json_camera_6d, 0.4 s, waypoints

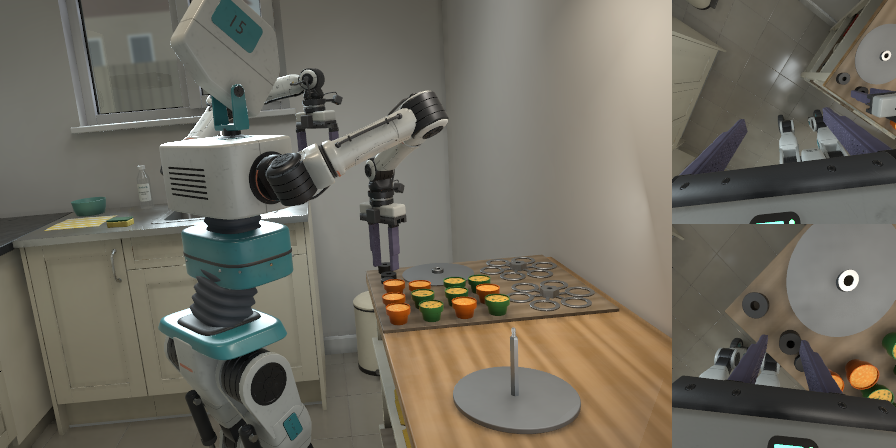R 135 107 1558, 8 97 22, 66 11 -74, 54. L -48 -169 1725, 9 97 22, 68 10 -73, 128. Base. Camera 1373, -8 -97 -22
{"right": {"position": [0.135, 0.107, 1.558], "rotation": [0.747, -0.205, 0.632, 0.659, 0.110, -0.744], "gripper": 0.054}, "left": {"position": [-0.048, -0.169, 1.725], "rotation": [0.729, -0.211, 0.651, 0.679, 0.103, -0.727], "gripper": 0.128}, "base": [0.000, 0.000, 0.000]}

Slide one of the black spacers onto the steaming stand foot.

{"right": {"position": [0.143, 0.136, 1.551], "rotation": [0.748, -0.204, 0.632, 0.659, 0.109, -0.744], "gripper": 0.054}, "left": {"position": [-0.048, -0.169, 1.725], "rotation": [0.729, -0.211, 0.651, 0.679, 0.103, -0.727], "gripper": 0.128}, "base": [0.000, 0.000, 0.000]}
